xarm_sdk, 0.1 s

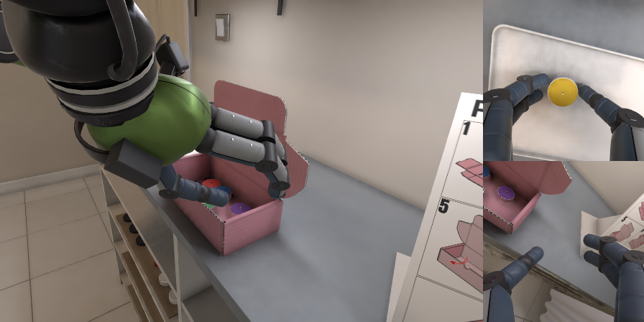R 427 -199 173, 75 -5 -66, 44 -71 55, 50, tips 0 -34 145, 12 33 147, -12 33 146. L 592 428 24, 21 4 -98, 16 -99 -1, 40, tips 0 27 146, 12 -26 147, -12 -33 147. Base. Camera 277 -385 313, 56 71 -42, 80 -60 5
right.set_servo_cartesian([427.3, -199.3, 173.4, 140.1, -30.3, 54.7])
right.set_gripper_position(337)
right.move_thumb(0.0, -34.0, 145.2)
right.move_index(11.5, 32.9, 146.6)
right.move_middle(-11.5, 33.1, 146.2)
left.set_servo_cartesian([592.0, 427.9, 23.5, -179.6, -12.2, 9.2])
left.set_gripper_position(269)
left.move_thumb(0.0, 27.3, 145.5)
left.move_index(11.5, -26.1, 147.0)
left.move_middle(-11.5, -33.3, 146.7)
base.move(0.0, 0.0, 0.0)

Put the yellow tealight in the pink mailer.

right.set_servo_cartesian([427.3, -199.3, 173.5, 140.1, -30.2, 54.7])
right.set_gripper_position(338)
right.move_thumb(0.0, -34.2, 145.2)
right.move_index(11.5, 33.0, 146.5)
right.move_middle(-11.5, 33.2, 146.1)
left.set_servo_cartesian([591.3, 426.8, 21.5, -180.1, -12.2, 9.3])
left.set_gripper_position(196)
left.move_thumb(0.0, 21.5, 145.5)
left.move_index(11.5, -19.2, 147.0)
left.move_middle(-11.5, -28.0, 146.7)
base.move(0.0, -0.1, 0.0)
